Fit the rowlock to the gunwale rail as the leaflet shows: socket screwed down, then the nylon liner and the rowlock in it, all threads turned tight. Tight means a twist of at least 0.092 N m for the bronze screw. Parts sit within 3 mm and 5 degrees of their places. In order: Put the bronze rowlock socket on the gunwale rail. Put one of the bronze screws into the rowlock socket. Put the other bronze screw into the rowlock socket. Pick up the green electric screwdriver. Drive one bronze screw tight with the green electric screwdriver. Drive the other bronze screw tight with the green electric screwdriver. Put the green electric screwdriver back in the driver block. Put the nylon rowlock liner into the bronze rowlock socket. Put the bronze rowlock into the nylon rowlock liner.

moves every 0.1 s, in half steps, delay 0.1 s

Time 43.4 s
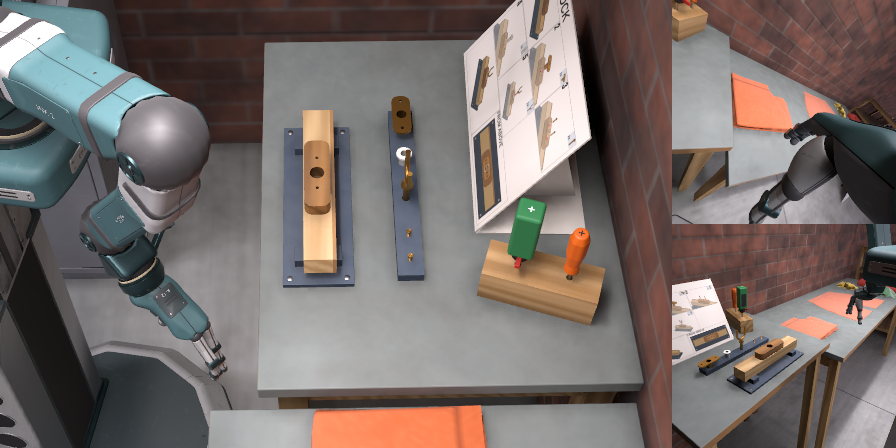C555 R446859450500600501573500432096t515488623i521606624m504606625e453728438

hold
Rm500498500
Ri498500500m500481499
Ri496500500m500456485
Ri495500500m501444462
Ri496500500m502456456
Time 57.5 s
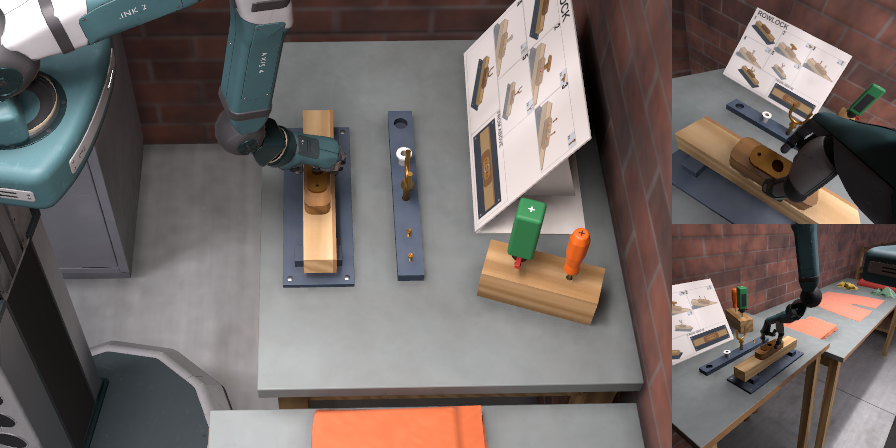C555 R490872541500596529600500502028t515517624i515577625m506543570e470735525

Rm500501503
R500492500496494500500
R500480500490488497500
R500472502486482497500
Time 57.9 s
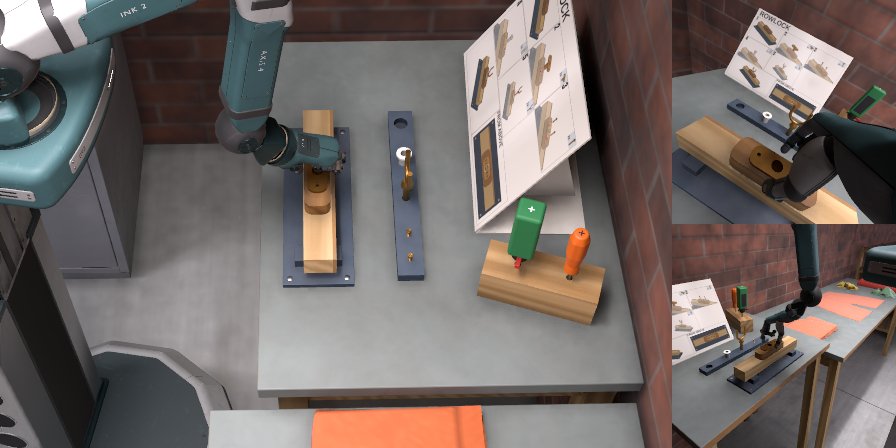C555 R490871541499596527600499505029t515516624i515577625m506544574e470734525

R500470502484480497500
R500472502486482497500
R500476502490486497500
R500484502492490499500
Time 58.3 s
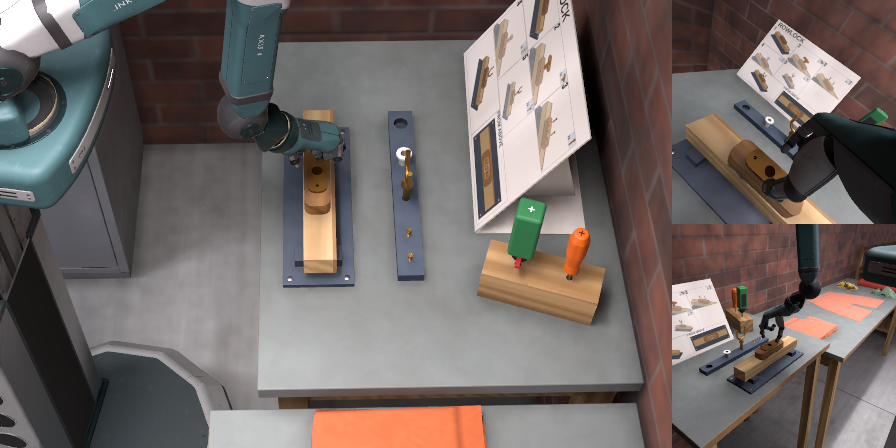C555 R490865541499598517598498518029t515516624i515577625m506544574e468727525

R500490502496494500500
hold
R500498500
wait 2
Ri500501500m500500501
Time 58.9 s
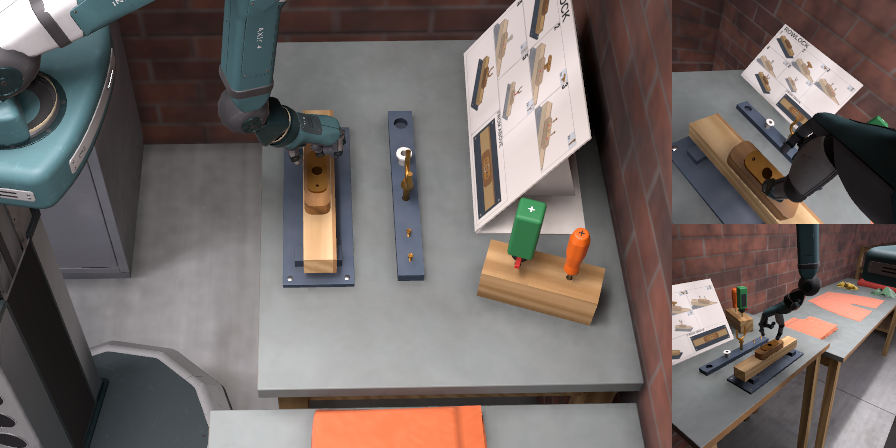C555 R490863541499599515598498521029t515516624i515577625m506544574e467724525

Rt500494501i502509501m499501511
Rt500483501i504516501m498514534
Rt500475500i505524500m499537547
Rt500477498i506520498m501558539
Ri506513497m502546519
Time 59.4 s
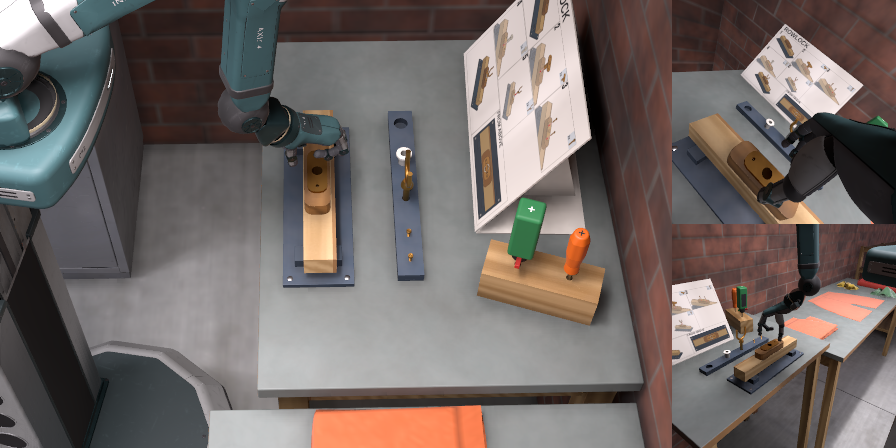C555 R490864541499599515598498521057t515502626i518593627m505554606e467724525

Rm502528503
Ri502504499m501513500
Rm500507500
R511500491496500500500t500511501i500490500m500488500
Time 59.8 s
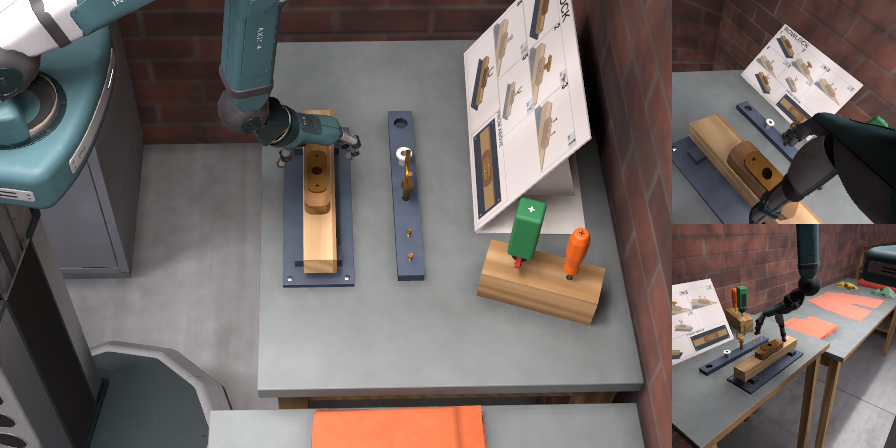C555 R490864541499599515598498521096t515488623i524602625m507602625e467724525

R532500472492500499500t500516501m500489499
R556502452490502499500t500515501i500488500m500489499
R571504437486502497500t500512500i500491499m500488500
R579510433486502499500t500513500i500489500m500488500
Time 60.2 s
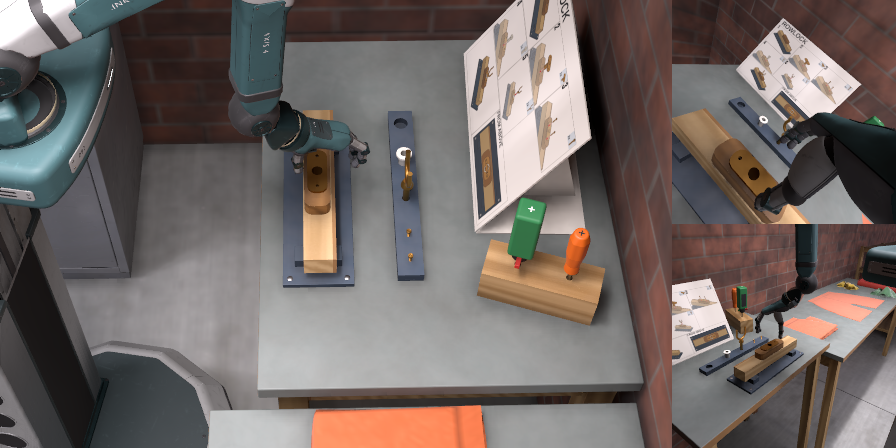C555 R496864536499599510598499521076t515502624i524592626m507594625e468724521

R585518438486502499500t500513500i500488500m500488500
R588532452490502499500t500512500i500488500m500488500
R586548468494502500500t500510500i500488500m500488500
R577556483496502500500t500509500i500488500m500488500
